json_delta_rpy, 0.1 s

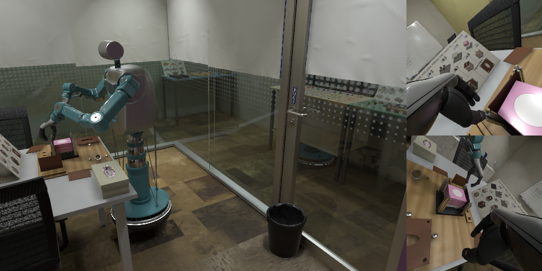R 418 -248 950, 0 0 -100, 71 71 0, 17, tips 15 24 124, 15 69 125, 6 44 74. L 544 77 912, 3 -5 -100, -95 32 -4, 22, tips 15 -29 125, 21 -65 126, 4 -65 125. Base. Camera 530 2005 1517, -46 -82 -34, -87 49 -2

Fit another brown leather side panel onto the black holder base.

{"left": {"position": {"x": 1.3, "y": 13.9, "z": -0.5}, "rotation": {"roll": -0.1, "pitch": 0.2, "yaw": -6.3}, "grip": 0.22}}
